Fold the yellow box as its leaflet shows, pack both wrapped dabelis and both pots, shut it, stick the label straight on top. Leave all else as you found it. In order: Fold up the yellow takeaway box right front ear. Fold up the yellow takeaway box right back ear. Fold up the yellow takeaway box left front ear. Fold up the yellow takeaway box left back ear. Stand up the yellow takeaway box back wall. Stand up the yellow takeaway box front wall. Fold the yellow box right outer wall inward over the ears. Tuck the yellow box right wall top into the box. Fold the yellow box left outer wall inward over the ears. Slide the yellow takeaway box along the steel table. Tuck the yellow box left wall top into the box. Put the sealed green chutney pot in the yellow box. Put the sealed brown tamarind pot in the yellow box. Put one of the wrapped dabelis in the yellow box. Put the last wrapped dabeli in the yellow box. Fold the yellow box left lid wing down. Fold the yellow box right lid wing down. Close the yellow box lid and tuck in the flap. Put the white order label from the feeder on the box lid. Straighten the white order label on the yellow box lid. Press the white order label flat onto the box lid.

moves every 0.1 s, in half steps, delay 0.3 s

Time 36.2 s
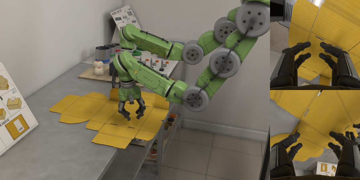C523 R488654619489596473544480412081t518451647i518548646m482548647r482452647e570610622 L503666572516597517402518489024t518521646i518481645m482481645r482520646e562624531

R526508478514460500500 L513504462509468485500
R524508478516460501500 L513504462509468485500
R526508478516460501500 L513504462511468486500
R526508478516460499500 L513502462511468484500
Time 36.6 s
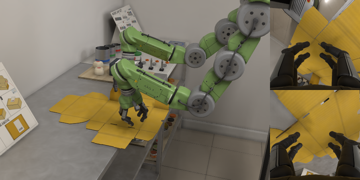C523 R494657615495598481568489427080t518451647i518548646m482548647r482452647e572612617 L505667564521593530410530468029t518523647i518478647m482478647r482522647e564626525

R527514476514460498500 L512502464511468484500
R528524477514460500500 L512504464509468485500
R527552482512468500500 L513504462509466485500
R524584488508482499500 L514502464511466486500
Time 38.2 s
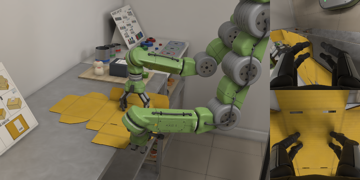C523 R504676607500600500595500469081t518452647i518549646m482550646r482455646e580619609 L513678540513574566471567432029t518523647i518478647m482478647r482522647e580631513

Ri500499501m500497501
Rr500494500
Ri500498501r500493500 L497496504
hold
hold
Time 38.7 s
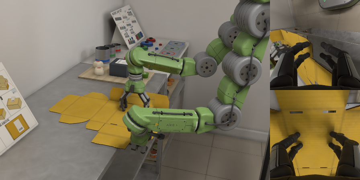C523 R504676606500600500595500470081t518452647i518549646m482549646r482454646e581619609 L513679540513574566470566431029t518523647i518478647m482478647r482522647e581632513

Ri500499502m500497502r500493501
hold
Rr500493501 L499500504
R508526501m500497501 L508500526
R508532501i500499501r500493500 L516498549
Rm500496500 L519484556496500501500
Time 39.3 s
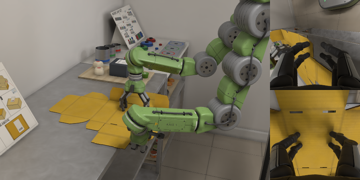C523 R504675606500600500595500470080t518452647i518548647m482548647r482453647e580619609 L513678541513574566470566431029t518523647i518478647m482478647r482522647e580632513

L516468547489498504500
L509450540483498507500
Ri500499501 L508442536476498508500
L511444543477498506500
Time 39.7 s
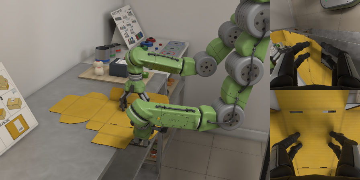C523 R504675606500600500595500470081t518452647i518548647m482548647r482452646e580619609 L516676549512576564470564430029t518523647i518478647m482478647r482523647e584632515

Rr500493501 L515454553481498505500r500498499
L518470562485498503500
Rr500492501 L517484566489500504500r500497499
L518502568491500503500
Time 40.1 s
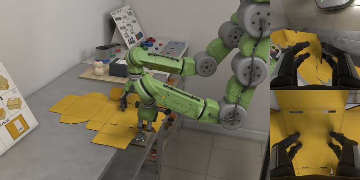C523 R504676606500600500595500470081t518452647i518548647m482548647r482452646e580619609 L519665557507585551468551420030t518523647i518478647m482478647r482525647e587632517

L519518566491500503500
Rr500492500 L516534558491498503500r500499500
Ri500499501 L512546549491498503500r500501500
L508548534t500498499
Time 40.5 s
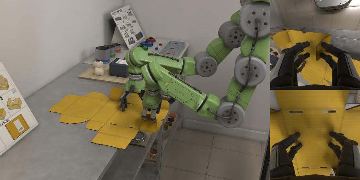C523 R504676606500600500595500470080t518452647i518548647m482548647r482452647e580619609 L523663570504590544468543416030t518524647i518478647m482478647r482522646e588632519

L502538521498500502500
Rm500496501 L495492495502500498500
L487440471509500497500
L480410454511502498500
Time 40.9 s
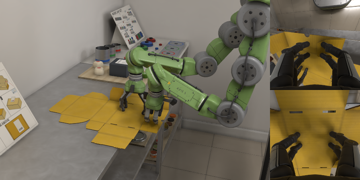C523 R504676606500600500595500470080t518452647i518548646m482548646r482452647e580619609 L526671578503592539468538413029t518523646i518478647m482478647r482523646e589632520

L474410449511502496500t500501501
L447434456511502498500
L417466465510502500500
L395490475510502502500
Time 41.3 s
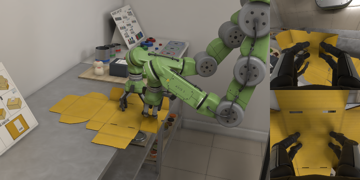C523 R504676606500600500595500470080t518452647i518548646m482548646r482452646e580619609 L523659572503590544468543416028t518522646i518478647m482478647r482523646e588632520

L389504483510502502500
L389510487511502504500
L389512487511500504500
L389512487511500504500
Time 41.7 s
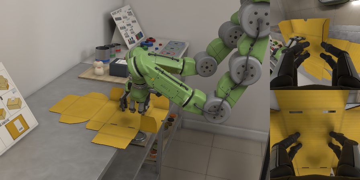C523 R504676606500600500595500470080t518452647i518548646m482548646r482452646e580619609 L507653565504586551466549420029t518523647i518478647m482478647r482523646e575629521

L389512487510500504500
R510528500503502507500 L389512487509500506500
R512522500506502513500m500495501 L389512487511500506500
R516518499507502519500 L389512487511500506500
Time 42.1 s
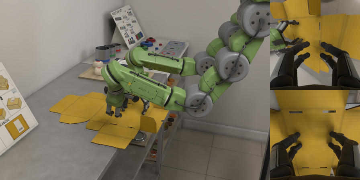C523 R504676606500600500595500470080t518452647i518548646m482548646r482452646e580619609 L484655562504581558465556425029t518523647i518478647m482478647r482523646e558623520

R516514499508502522500 L395516488509500506500
R516512499508502522500m500496501r500499501 L432546494505500505500
R514508498508502522500i500502502r500501501 L477580506
R512508500m500498501r500503500 L506578521
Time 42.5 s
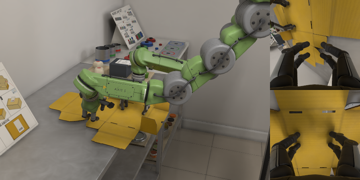C523 R505675606492600502595509470079t518452647i518547646m482547646r482446647e585622609 L461657559503576565462561430029t518523647i518478647m482478647r482523646e539611518

R508510501503500509500i500504501m500499501r500505500 L513548533
R506512501m500501501r500506500 L517522544
R506514501500502502500i500506500m500501500r500506500 L520506550498498502500
R502520502497502491500 L516486546489496504500
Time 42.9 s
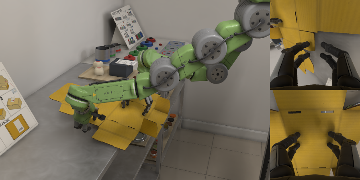C523 R506674606482598506593519470077t518452647i518544647m482545647r482446647e593626608 L456670561502575566461562431029t518523647i518478647m482478647r482523646e528599518

R497528506493502481500i500507500m500502500r500504500 L515470539481494507500
R495534505490500474500i500507500m500502500r500504500 L515456541478494508500
R497538506490502474500i500506500m500501500r500503500 L516454549483496507500
R501536504495502483500i500505500 L518462560487496504500r500498500
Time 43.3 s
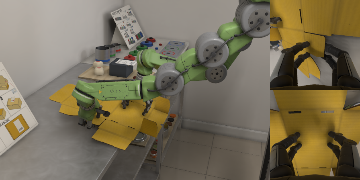C523 R505674606485599505594516470078t518452647i518546647m482546647r482451647e592625608 L459670570500578562462557427030t518523647i518478647m482478647r482523646e533605522

Ri500504501m500499501 L521476567489498502500r500497500
R512530500r500499501 L522496569489498502500
Ri500501501m500496501r500498501 L520510569489498504500
Rm500496502r500497502 L520528562489498502500
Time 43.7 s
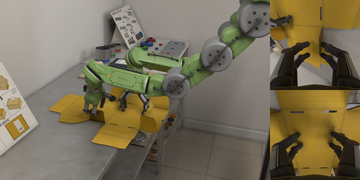C523 R503676607500600500595500470083t518452647i518551646m482551646r482455645e580619609 L462662580494585552462546420030t518524647i518478647m482478647r482525647e540611529

Ri500500502m500495502 L519542554491498503500t500498499
Rr500496502 L513550539493498503500
Rm500494502 L508544524
Ri500500501m500494501r500495501 L498504500500500500500
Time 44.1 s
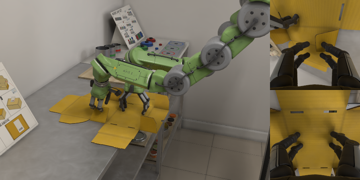C523 R503676607500600500595500470083t518452647i518550646m482551646r482455646e580619609 L466665593492589545462539416030t518524647i518478647m482478647r482523647e543611536

Ri500500501 L492462474504500499500
Ri500500501r500495501 L490452454501500496500
Ri500499501m500494501r500494501 L498464443493500495500t500501501
Rm500493501 L508482443481498495500
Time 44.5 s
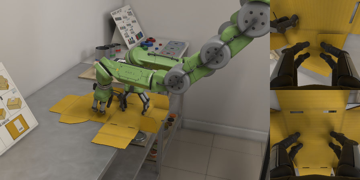C523 R504675607500600500595500470082t518452647i518549647m482550647r482454647e580619609 L467669596491590543462537415028t518522646i518478647m482478647r482523647e544611539

Rr500493501 L515496448470494497500
R510538500i500499501 L517504458464494500500
R510544502i500498501r500493501 L513510470463494502500
Rm500492501r500492501 L509516481464494506500
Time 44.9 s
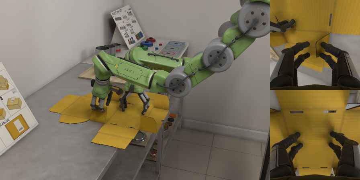C523 R504675606500600500595500470082t518452647i518549647m482549647r482454647e580619609 L468662585493593536465531412029t518523647i518478647m482478647r482523647e544612536

R512546500 L504522489466494508500
Rr500491501 L501518494477496506500
Ri500497502m500491501
Rr500490501
